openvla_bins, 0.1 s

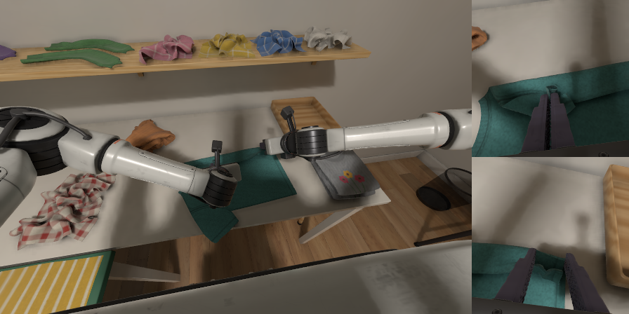R 128 -49 611, -16 -6 99, 97 -18 15, 45. L -78 34 578, -17 -12 98, 97 -18 15, 3. Base. Head -9 51. Camera 1283, 0 -63 -78

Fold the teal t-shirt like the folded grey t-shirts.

129 126 121 120 130 126 90 128 128 128 128 128 128 2 128 128 128 128 128
